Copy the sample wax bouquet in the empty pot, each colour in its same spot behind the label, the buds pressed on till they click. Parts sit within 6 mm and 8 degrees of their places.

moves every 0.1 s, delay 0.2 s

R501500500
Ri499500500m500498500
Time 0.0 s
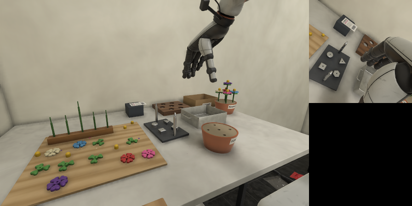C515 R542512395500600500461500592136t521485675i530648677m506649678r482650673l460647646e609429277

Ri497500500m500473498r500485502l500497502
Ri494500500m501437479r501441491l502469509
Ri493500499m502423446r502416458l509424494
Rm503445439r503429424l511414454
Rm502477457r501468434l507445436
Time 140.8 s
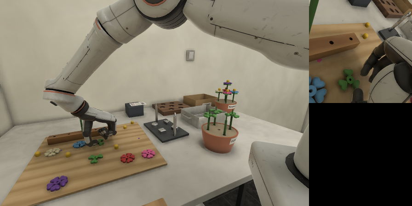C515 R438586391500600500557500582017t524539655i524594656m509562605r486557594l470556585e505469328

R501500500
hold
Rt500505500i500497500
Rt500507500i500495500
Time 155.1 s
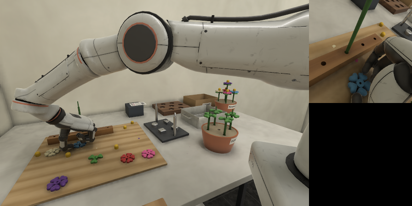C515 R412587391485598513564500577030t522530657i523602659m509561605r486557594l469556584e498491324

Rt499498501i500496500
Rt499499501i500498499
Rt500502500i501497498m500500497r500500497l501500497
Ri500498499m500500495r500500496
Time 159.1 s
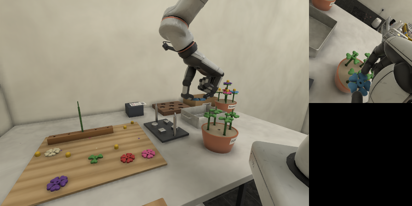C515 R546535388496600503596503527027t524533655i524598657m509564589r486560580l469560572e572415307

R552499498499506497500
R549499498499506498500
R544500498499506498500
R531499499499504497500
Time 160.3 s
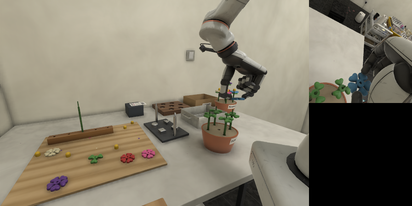C515 R581535387500600500599500513027t524533655i524598657m509564589r486560580l469560572e581414299

R500503502503499500500
R500506503505498500500
R499510504509497499500
R499513505510497499500
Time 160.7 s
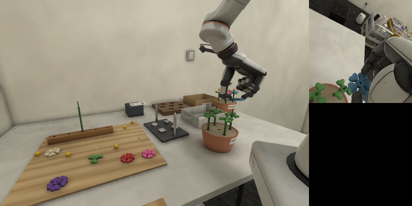C515 R581536388500600503599499514027t524533655i524598657m509564589r486560580l469560572e581414299

R499513505509497499500
R499513503506497500500
R499513501
R500512500501500500500
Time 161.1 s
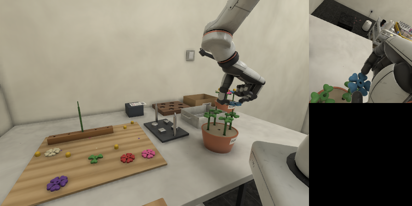C515 R581542391501599516598496518027t524533655i524598657m509564589r486560580l469560572e581414299

R500509500
R500505499
hold
hold
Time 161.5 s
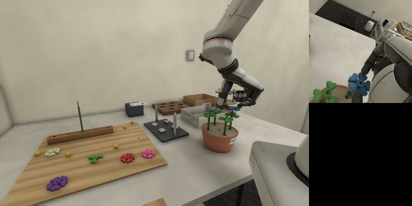C515 R581547391501598517598496518027t524533655i524598657m509564589r486560580l469560572e579414302

R500500500
hold
Rt501508498i501492497r500501499
R500503500t501510497i501490496
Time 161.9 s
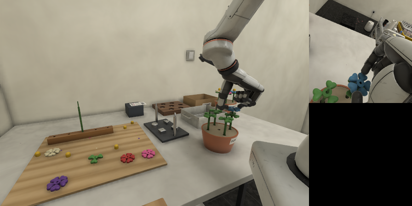C515 R581547391501598517598496518027t524533655i524598657m509564589r486560580l469560572e579414302

R500506500
R500508500i502490496
R500507500t501508498i501492497
R500505499t500503499i500497499
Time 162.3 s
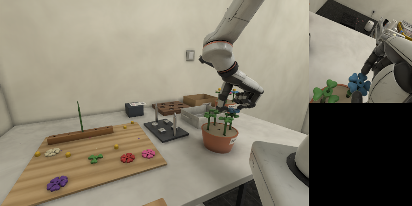C515 R581549391501599517598496518027t524533655i524598657m509564589r486561579l469560572e578414304

Rt500499500i500501500
hold
Rt500497500i500502500
Rt499497501i499503501m500500501r500500501l500500501
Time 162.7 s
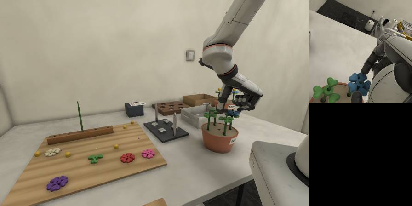C515 R581551391501598517598496518027t524533655i524599657m509564589r486561579l469560572e577414305

Rt499497503i499504503m500499507r500499502l500500504
Rt499499503m500499508r500497509l501497507
Rt499500502m500500508r500498506l502496508
Rm500499508r500496506l501497506
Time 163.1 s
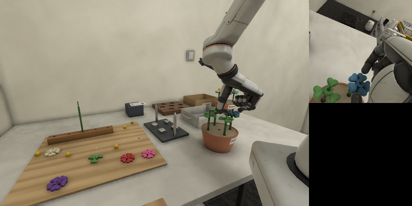C515 R581551391501598517598496518032t523529657i523603659m509563593r486560581l468560575e577414305

Rm500499507r500498505l500500502
Rm500499505l500500503
Rm500499503r500500503
Rr500501502
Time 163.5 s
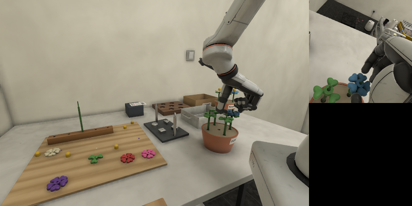C515 R581551391501598517598496518032t523530658i523603660m509562603r486556590l469556582e577414305

Rm500500501r500501502l501499501
hold
R499500500
hold
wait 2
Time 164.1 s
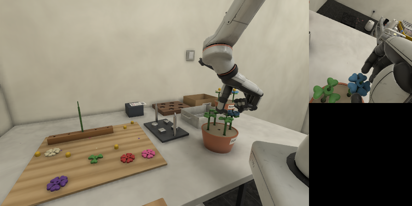C515 R581551391501598517598496518031t523530658i523603660m509562606r486557593l470555584e577414305

R500494499
R499487499
R491480498500497500500
R480479496499494500500
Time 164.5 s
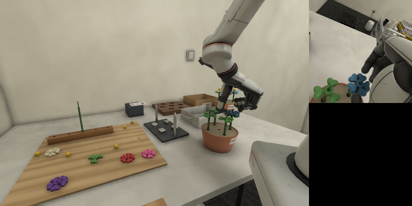C515 R580549391501598517598496518031t523530658i523603660m509562606r486557593l470555584e578414305

R466486493498490499500
R454496492498486499500
R449500491498484499500
R449501491497484499500
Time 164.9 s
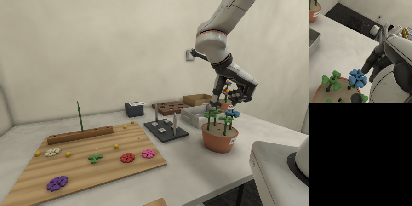C515 R566542388500599516594495532031t523530658i523603660m509562606r486557593l470555584e580414298

R449501491497485500500
R449501491497484501500
R450501490497484501500
R450503490497484500500
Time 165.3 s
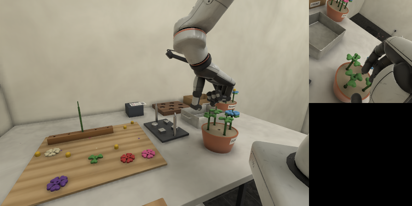C515 R547542384500599514586493551031t523530658i523603660m509562606r486557593l470555584e578414300

R450506491497484500500
R449509491497483500500
R451512491497484501500
R451515491497483501500
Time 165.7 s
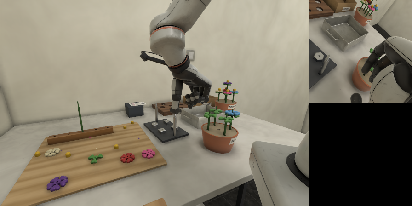C515 R525544379499599510571493570031t523530658i523603660m509562606r486557593l470555584e572415303

R453519491497483500500
R454522491497483500500
R456524492497484501500
R457527492498484501500
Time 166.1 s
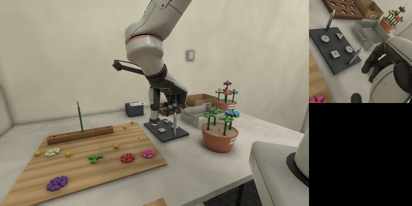C515 R504551374499600506552495585031t523530658i523603660m509562606r486557593l470555584e560417307

R459530492498484500500
R460531492498484500500
R464528493498486501500
R468525494498487501500
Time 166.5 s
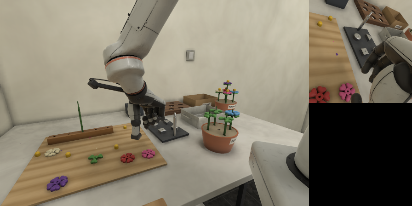C515 R485563370500600503530497595031t523530658i523603660m509562606r486557593l470555584e546422311

R478518496498491501500
R487511497499495501500
R494504498500497501500
R499501499
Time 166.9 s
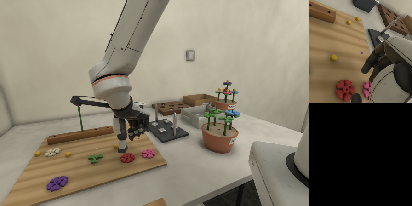C515 R473573367501600500515500599031t523530658i523603660m509562606r486557593l470555584e535429313

hold
hold
hold
hold
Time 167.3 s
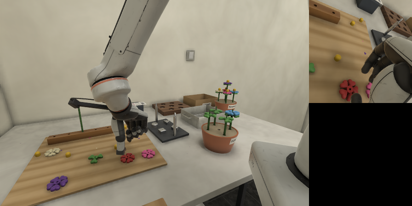C515 R472574367501600500513500599031t523530658i523603660m509562606r486557593l470555584e534429313

R502499500
hold
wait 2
R501503500500499500500
R501508500500498500500
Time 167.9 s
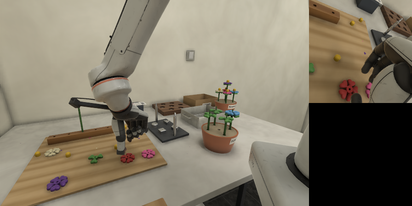C515 R472574367500600500513500599031t523530658i523603660m509562606r486557593l470555584e534429313

R502515500500497500500
R502521499500496501500
R502522499
R501518500
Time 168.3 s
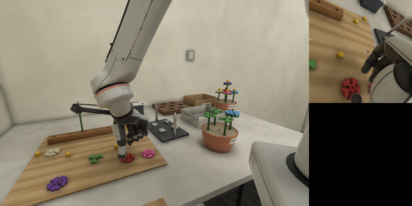C515 R472579367501600500509500600031t523530658i523603660m509562606r486557593l470555584e532431314

R500513500
R501508500500500500500
hold
R501501499t500501500
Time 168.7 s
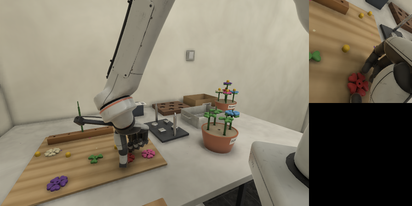C515 R472587367500600500508500600031t523530658i523603659m509562606r486557593l470555584e527435316

Rt501503496i501497497
Rt501505496i501495497
Rt501505498i501495498
Ri500496500
Rt499500502i500498500m500500499
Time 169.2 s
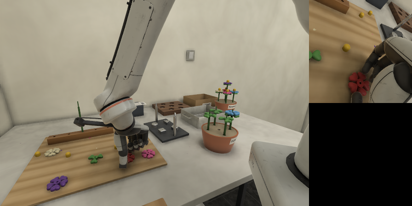C515 R472587367500600500508500600027t523533655i523600657m509562606r486557593l470555584e526436316

Rt500502500i501496498m500500497r500500497l500501498
Rt500505499i501495497m500499495r500500496l501501496
Ri501495498r500500496
Rt501506497m500500495r500500496l501501496
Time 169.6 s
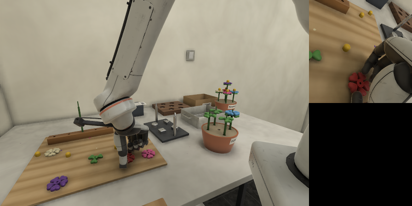C515 R472587367500600500508500600026t523533656i524599657m509562605r486557593l470555584e526435316

Rm500500495r500500496l501501497
Rr500501496l501501497
Rm500500496r500501496l500501497
Rm500500496r499501496l500501497
